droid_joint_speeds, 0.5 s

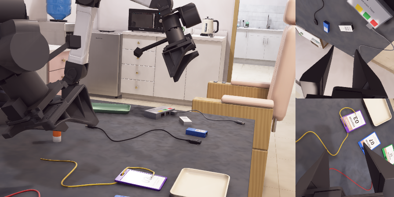R joints -34 -12 128 52 57 76, 335 -331 921, 46 35 -82, 87 -35 34, 75. L joints -1 9 98 47 62 1, 431 226 930, 39 -47 -79, 17 88 -44, 45. Camera 576 -951 1116, -18 96 -22, 98 20 6

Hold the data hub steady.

[0.00, 0.00, 0.00, 0.00, 0.00, 0.00, 0.00, 0.14, 0.26, -0.09, -0.12, -0.13, -0.97, 0.40]
